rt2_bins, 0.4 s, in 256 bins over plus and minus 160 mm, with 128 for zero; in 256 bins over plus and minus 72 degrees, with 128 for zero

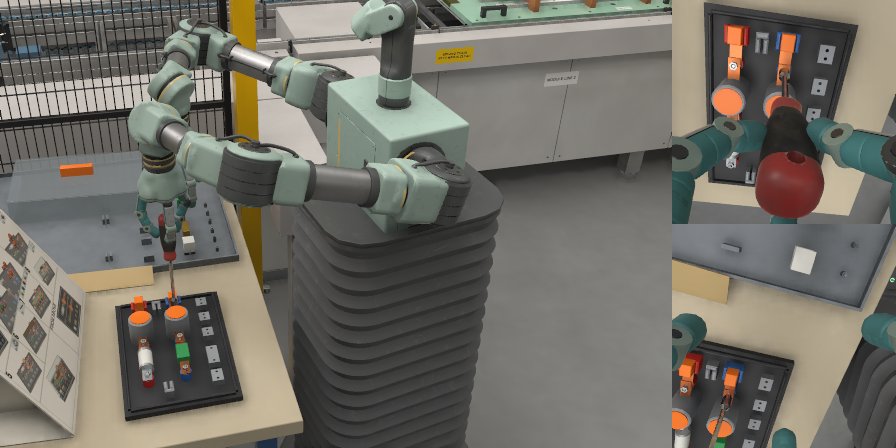R 397 -256 1080, 0 0 -100, -91 42 0, 103, tips 0 -60 146, 52 30 147, -51 30 147. L 477 -78 1098, 0 0 -100, -88 -47 0, 25, tips 0 24 146, 17 -10 147, -15 -9 146. Base. Camera 777 1275 2027, -37 -75 -56, -90 43 3

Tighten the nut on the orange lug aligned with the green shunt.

0 128 128 128 128 128 128 69 128 128 128 128 128 128 128 128 128 128 128 132 128 128 158 237 128 130 130 130 127 130 125 126 131 128 128 128
